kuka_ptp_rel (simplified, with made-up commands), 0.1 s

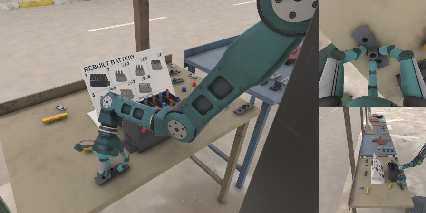R joints -48 22 63 38 -97 75, 299 342 30, 0 0 -100, 90 -45 0, 35, tips 0 -26 152, 23 13 152, -22 13 153. Torso joints 825. Base. Camera -238 236 664, 81 -9 -57, -11 -99 1

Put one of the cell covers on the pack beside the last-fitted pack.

PTP_REL {A1 -0.01, A2 0.03, A3 -0.24, A4 -0.01, A5 0.17, A6 -0.12}
GRIP(34.9)
